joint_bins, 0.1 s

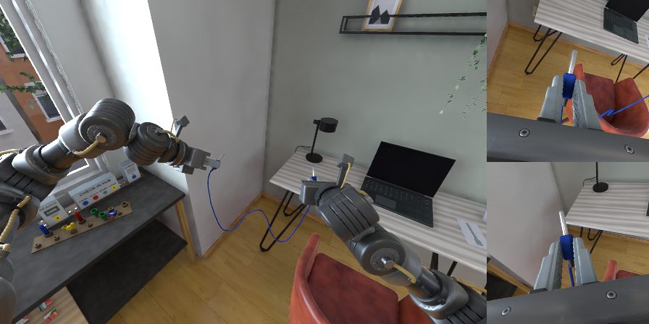R joints 51 18 -57 126 13 -98 -138, 590 -76 485, 90 12 -43, 14 -99 0, 15. L joints 78 52 -55 122 -72 -20 -49, 587 221 503, 65 -43 -62, -41 -89 19, 14. Torso joints 890. Base. Camera 136 20 844, 80 19 -57, 24 -97 0

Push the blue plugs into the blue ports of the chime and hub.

129 128 127 128 128 128 129 0 128 129 128 128 128 128 127 0 128 144 128 141
